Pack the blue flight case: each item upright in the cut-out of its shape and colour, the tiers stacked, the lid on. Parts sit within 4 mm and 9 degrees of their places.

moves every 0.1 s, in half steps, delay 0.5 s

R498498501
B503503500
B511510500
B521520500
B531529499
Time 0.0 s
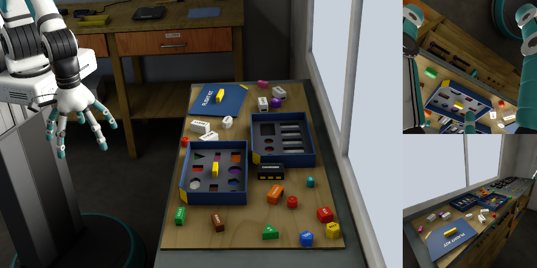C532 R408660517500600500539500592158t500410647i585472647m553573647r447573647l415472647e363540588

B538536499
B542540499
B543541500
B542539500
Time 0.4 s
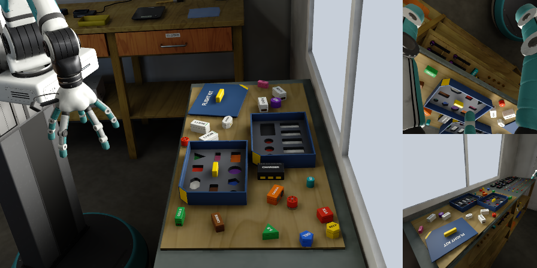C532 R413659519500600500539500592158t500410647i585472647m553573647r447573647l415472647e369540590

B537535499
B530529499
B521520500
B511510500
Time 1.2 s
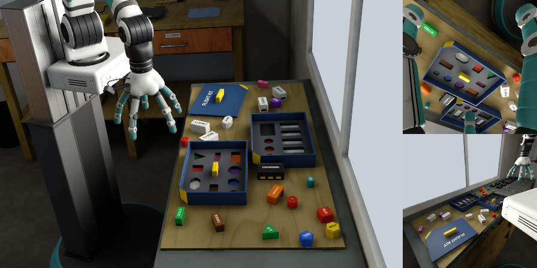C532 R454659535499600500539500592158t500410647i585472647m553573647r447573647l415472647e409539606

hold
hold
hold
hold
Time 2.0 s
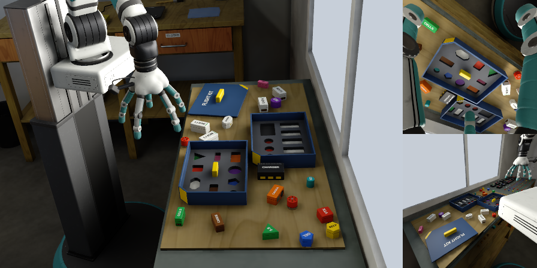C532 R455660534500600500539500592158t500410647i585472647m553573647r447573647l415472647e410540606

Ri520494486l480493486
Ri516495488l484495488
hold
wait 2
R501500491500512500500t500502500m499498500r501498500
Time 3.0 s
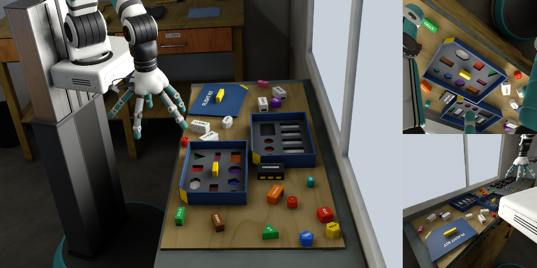C532 R455660534500600500539500592158t500410647i613464629m553573647r447573647l388464630e410540606

R520532447499566498500t500508500m494491500r506491500
R521546444497568499500t500506500m494491500r506491500
R521558444498568501500t500505500m493491500r507491500
R519572449500564500500t500505500m493491500r507491500
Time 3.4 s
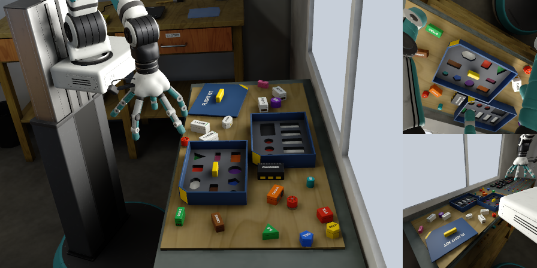C532 R457660529500600500558500581150t500417647i613464629m549567647r451567647l388464630e413542600

R516582454499558498500t500507500m493491500r507491500
R514590459497550499500t500508500m493491500r507491500
R510592467497542499500t500508500m493491500r507491500
R509594476497532499500t500508500m493491500r507491500
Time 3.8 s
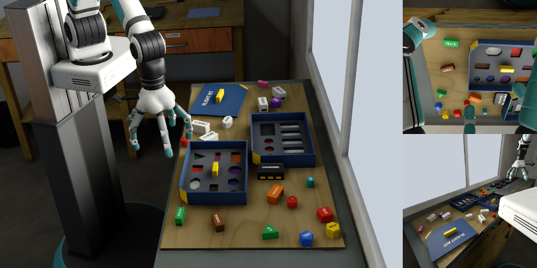C532 R461669517500600500590500543126t500427647i613464629m541556647r459556647l388464630e419550588

R507594483500524500500t500508500m493490500r507490500
R504588488500516500500t500508500m493490500r507490500
R502576493497510499500t500509500m493490500r507490500
R499556498t500510500m493490500r507490500
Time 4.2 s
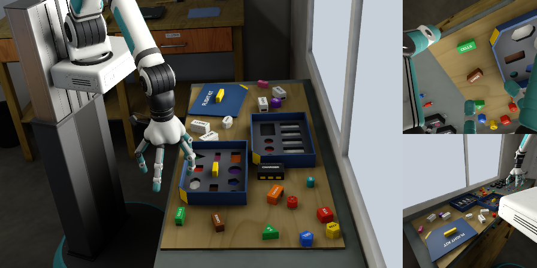C532 R465688507500600500600500503103t500436647i613464629m533546647r467546647l388464630e426563575

R499538503t500511500m493490500r507490500
R499516503t500511499m496495499r504495499
R499504503500500500500t500511499m496495499r504495499
Rt500511500
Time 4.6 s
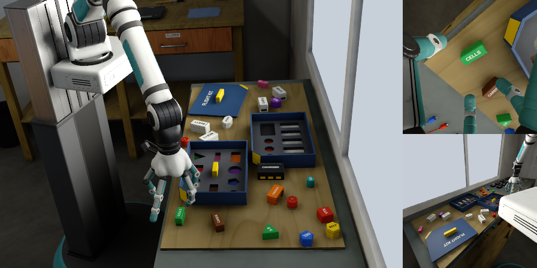C532 R467708503500600501599501487078t500445647i613464629m525535647r475535647l388464630e431576566

Rt500512500
Rt500503499m498497499r502497499
Rt500510495i497501502m493490496r507490496l503501502
R498496501t500502500i500500499m500500501r500500501l500500499
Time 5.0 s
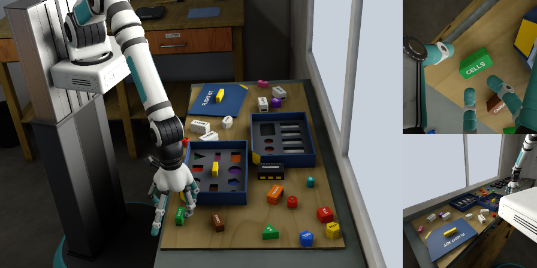C532 R467715503500600500599500486054t500458647i613464629m518525647r482525647l388464630e432579565

R499494503t500504499i499500500m499498499r501498499l501500500
Rt500509497i497501503m496495497r504495497l503501503
Rt500498501i502499499m502503501r498503501l498499499
Rt500498501i501500499m501501501r499501501l499499499
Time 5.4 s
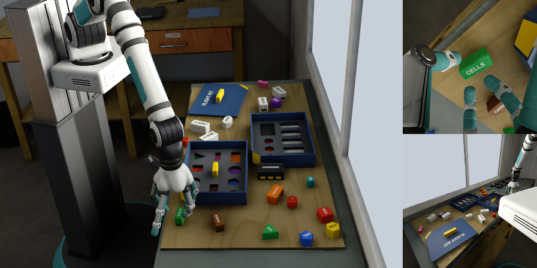C532 R467715503500600500599500485041t500469646i613464629m516522646r484522646l388464630e432579565

Rt500494504i502499498m505506503r496506503l497499498
R501504502t500500502m500499502r500500502
R505516502t500502501m498498501r502498501
R507522502t500505500r502496500
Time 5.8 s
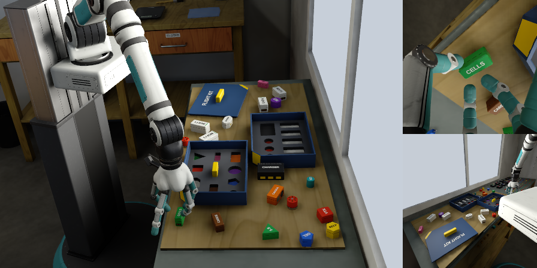C532 R467715503500600500599500485027t500477643i610464631m512517644r488517644l390464631e432578565

R503522501t500505500m496495500r503495500
R499516503t500505500r503496500
Rt500505500m497495500r503496500
Rt500505500m497495500r504495500
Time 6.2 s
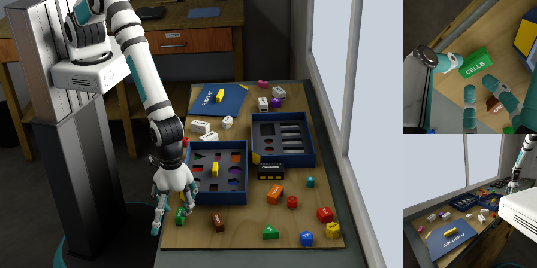C532 R467716503500600500599500485037t500473647i612463629m515521647r485521647l387463629e432580564

Rt500505500m497495500
Rt500501499m499498499r501499499
Rt500506496i499501501m497495496r503496496l502501502
Rt500511493i495502505m494491493r505492494l506502505
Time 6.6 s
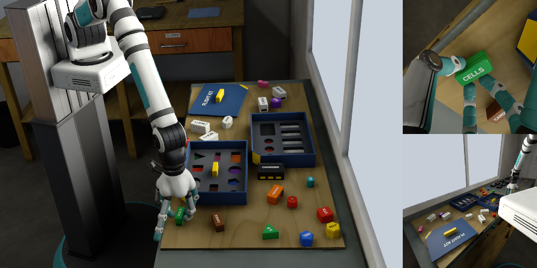C532 R468720503500600500599500486025t500479647i613463629m511516647r488516647l387463629e433582563

Rt500515492i494502505m492489492r507490493
Ri494502505m493490494l506502505
Ri494502505m494490494r505490495l506502505
R499492503t500513493i494502505m495489494l506502505
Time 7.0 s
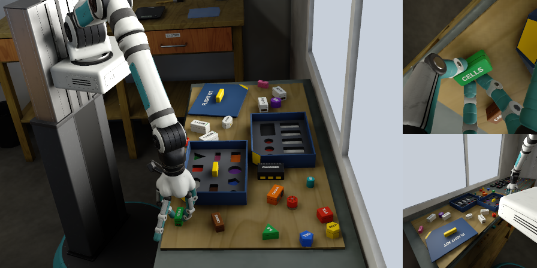C532 R468720503500600500599500486020t500480647i613463629m510514648r490514647l387463629e433582563

R499478503i494502504r504490495l506502504
R499462503i494502504m496489494l506502504
R501450502500502500500i494502504l506502504
R509440508500506500500i493502504r504490494l507502504
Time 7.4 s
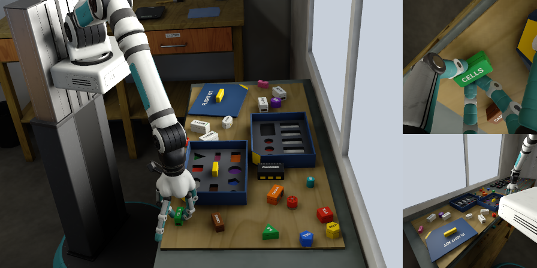C532 R468720503500600500599500486016t500482646i606466635m508513646r492513646l393465634e433582563

R523430518499512498500l507502504
R541434534499520496500
R562450551499528496500i496501502m496489494r503490495l505502503
R575470559499536496500
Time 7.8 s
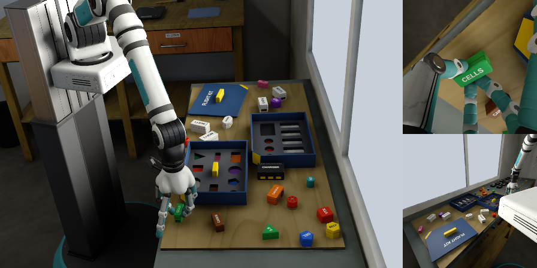C532 R468715503500600500599500485016t500482646i600468640m508513646r492513646l400468639e432578565

R580486561498540494500i496501502m497489494l503501501
R581496563498540494500
R581498563498540494500
R581496563498540494500r502489495
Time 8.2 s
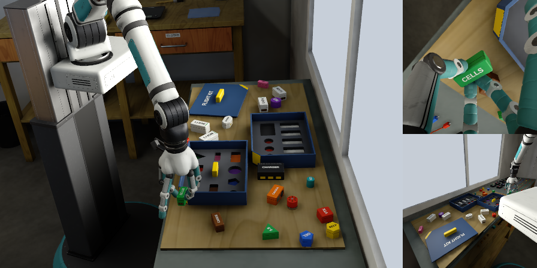C532 R475701508502600499596498474016t500482646i593470643m508513646r492513646l407470644e433569573

R581496563498540494500
R583498563496540495500
R583500563496540495500
R581498563496540495500
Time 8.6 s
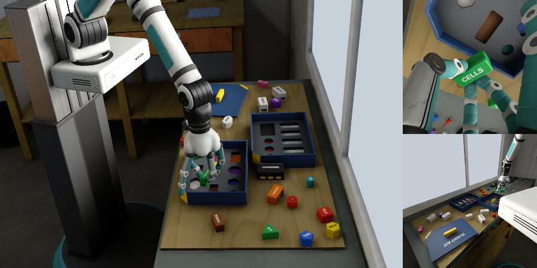C532 R493699522504600496585495447016t500482646i590471645m508513646r492513646l411471645e441567581

R581498563494540496500m498488495
R581498563494540496500
R581498563494540496500
R581498563497540497500
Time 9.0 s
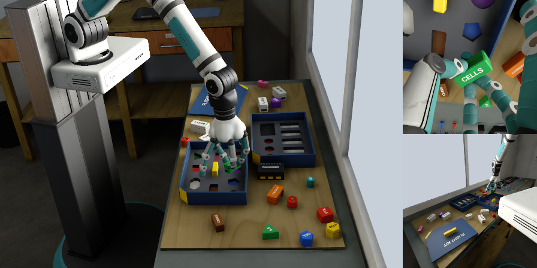C532 R511699535506600492565490424016t500482646i589471645m508513646r491512646l411471645e449569589

R583498563497540497500
R580504561495540498500t500514492m498488494r501489495
R578516560493538498500
R569532553495534498500
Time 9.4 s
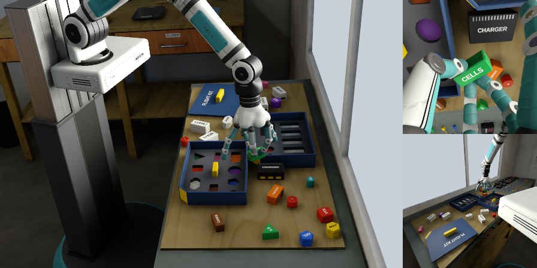C532 R529699549505599486539485409016t500482646i589471645m509512646r492512646l411471645e458573597

R551548538497526499500
R529550522497516499500
R511542509499506498500
R501526502
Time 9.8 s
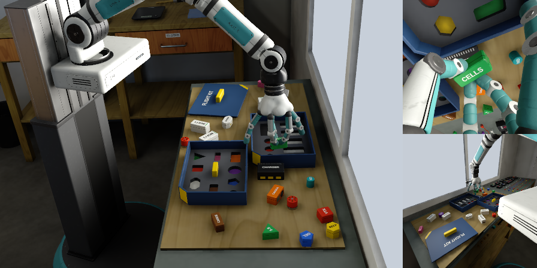C532 R547700562501598482510482402016t500482646i589471645m509512646r491512646l411471645e468583605

hold
R497500499
hold
Rm499488494r500489495
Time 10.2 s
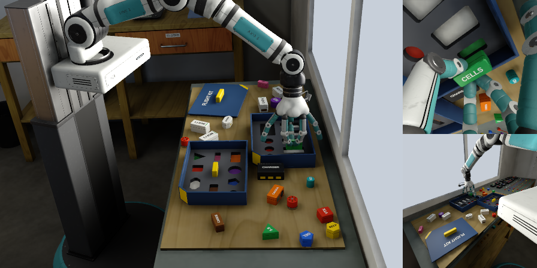C532 R557710570498598479494479402016t500481646i589471645m508512646r491512646l411471645e475596607

hold
hold
R497498497
hold
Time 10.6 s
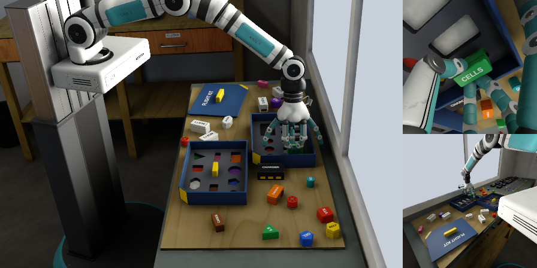C532 R557713570499598479494479402016t500481646i589471645m508512646r491512646l411471645e475597607

hold
hold
R496500495504500499500
R497502491505500496500t500515492m500488495
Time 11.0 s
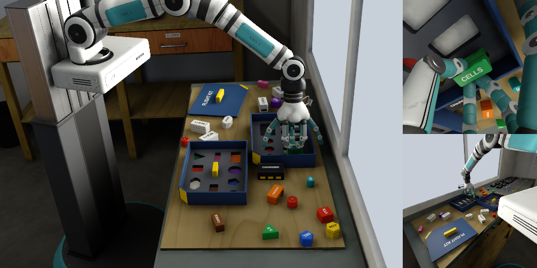C532 R557713569499598479494479402016t500481646i589471645m508512646r491512646l411471645e475597607

R497506492
R497508497502498499500
R497510499
R497512499
R497508499t500515491m500488494r499489495
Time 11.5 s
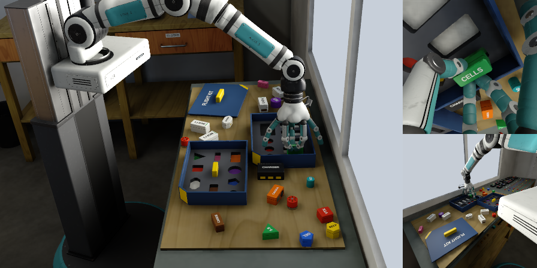C532 R557713569499598481494481402016t500481646i589471645m508512646r491512646l411471645e475597606

hold
hold
hold
Rt500508496m500494498r500495498
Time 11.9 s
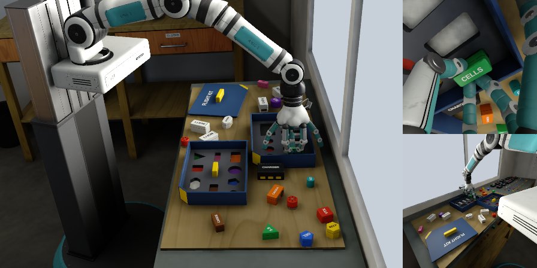C532 R557715568500598482494482402016t500481646i589471645m509512646r491512646l411471645e475599605

Rt500500501m500500501r500500501
Rt500499500m500501500r500501500
Rm501500500r499500500
Rt500500499m501500499r499501499
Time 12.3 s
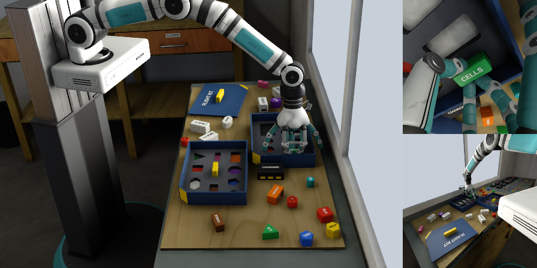C532 R557716568500598482494482402016t500481646i589471645m509512646r491511646l411471645e475599605

Rt500500499m502501499r498501499
Rt500497499m503503499r497503499
Rr498502500
Ri502500499l498499499
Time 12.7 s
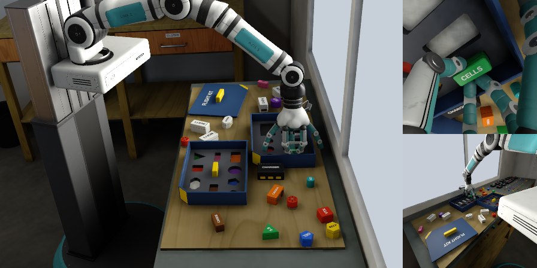C532 R557716568500598482494482402019t500479647i589471645m509513647r491513646l411471645e475599605

Rt500500501i505498497m501502501r499502501l494498497
Rt500502501
Rt500502500l496499498
hold
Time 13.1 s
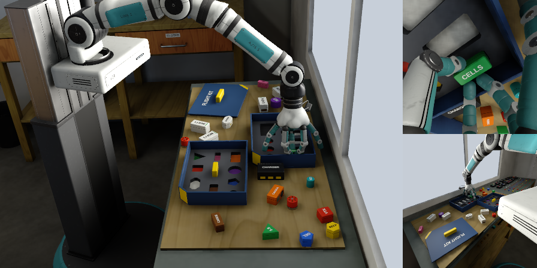C532 R557716568500598482494482402025t500477646i589471645m511515645r489515645l411471645e475599605

Ri501500500r499502501
hold
R497488499t500497500i506498496m503504500r496505501l494498496
R497472499t500493500i511497492m505507500r493509500l489496493
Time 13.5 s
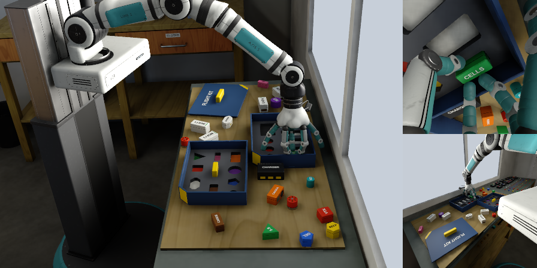C532 R557716568500598482494482402026t500478646i595469642m512517646r488516646l406469642e475599605

R484456503t500492500i513496491m506508500r494509500l486495490
R460448514502496499500i510497493r496506500l488496491
R436454524504492501500i507498494l492497493
R414470532504490501500i505499496l495499496
R402486536506490500500l497499498
R401494538507490502500i503499498
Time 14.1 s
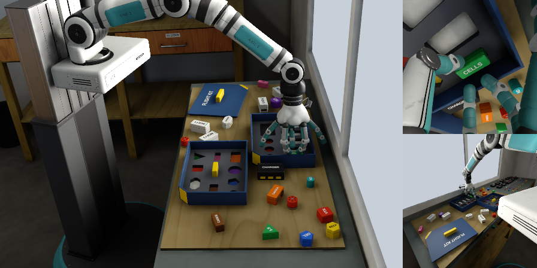C532 R556711568500598482494482402040t500472646i604466636m516522646r483523646l396466637e474594606

R401500538507490502500
R400500536507488502500r501500500
R400498536505488502500
R400498536505490502500
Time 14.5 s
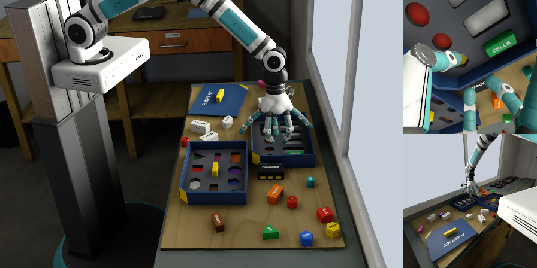C532 R540705575502599485501485401046t500469646i612464630m518525646r481525646l388464630e465575608

R401498538507490502500
R400498536507488502500
R400500536507488502500
R401504538505488502500
